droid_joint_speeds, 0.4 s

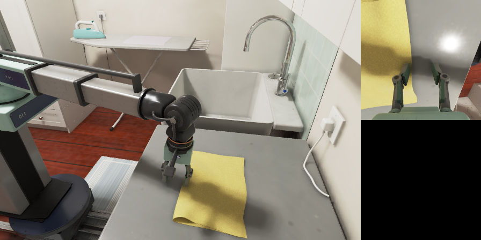R joints 18 92 203 195 -2 -98 -109, 839 -270 872, -10 0 -99, -99 0 10, 50. Torso joints 578. Camera 957 -738 1384, -18 82 -54, 98 20 -2

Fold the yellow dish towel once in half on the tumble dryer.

[0.00, 0.06, -0.001, -0.001, 0.00, -0.06, 0.00, 0.48, 0.000]
